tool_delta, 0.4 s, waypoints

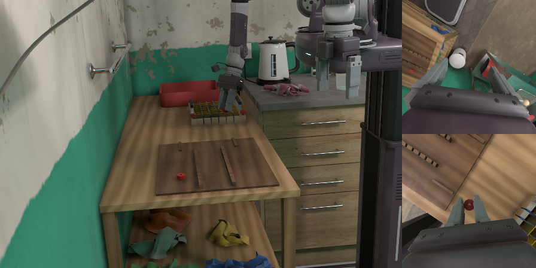R 65 453 1758, -27 92 -29, -73 0 69, 25. L 306 254 1094, 0 100 0, 41 0 -91, 94. Base. Camera 571, -2 30 95, 100 6 0

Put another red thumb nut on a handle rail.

R383592450488499527490 L500500500 B500500500
